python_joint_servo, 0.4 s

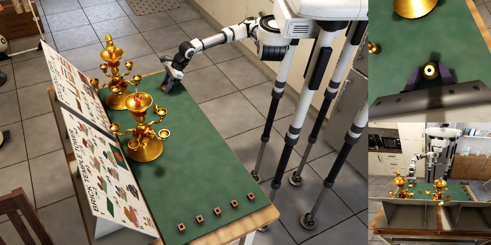R joints 94 74 -103 121 -115 54 10, 692 -154 28, 51 20 -84, 37 -93 0, 43. Torso joints 671. Base. Camera 577 1128 1058, 1 -71 -71, -100 -1 -1
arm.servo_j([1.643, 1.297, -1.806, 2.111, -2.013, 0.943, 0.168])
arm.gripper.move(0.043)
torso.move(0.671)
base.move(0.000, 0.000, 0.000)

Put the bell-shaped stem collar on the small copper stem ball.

arm.servo_j([1.604, 1.361, -1.701, 2.183, -1.951, 1.021, 0.255])
arm.gripper.move(0.033)
